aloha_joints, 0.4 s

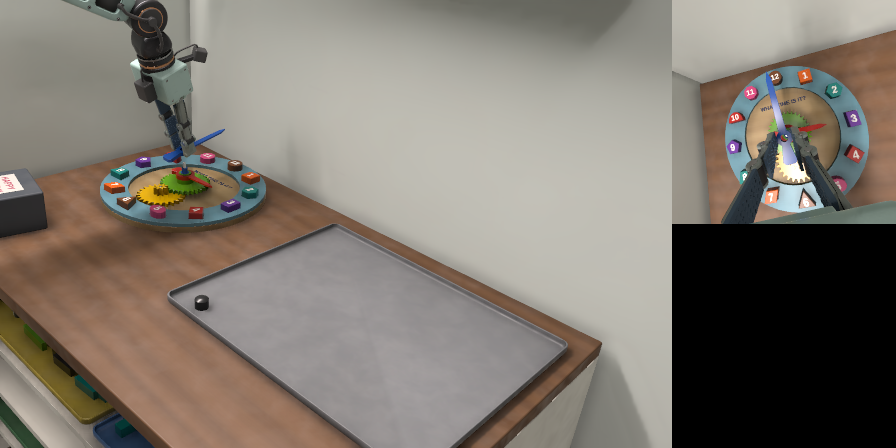R joints -34 58 -44 72 50 47 -15, 726 129 116, 33 6 -94, -4 -100 -8, 25. Torso joints 320. Base. Camera -143 -873 639, 72 51 -46, 61 -79 8
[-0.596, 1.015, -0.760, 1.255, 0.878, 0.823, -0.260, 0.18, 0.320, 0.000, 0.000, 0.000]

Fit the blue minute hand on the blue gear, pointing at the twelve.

[-0.585, 1.038, -0.735, 1.265, 0.893, 0.786, -0.278, 0.00, 0.320, 0.000, 0.000, 0.000]
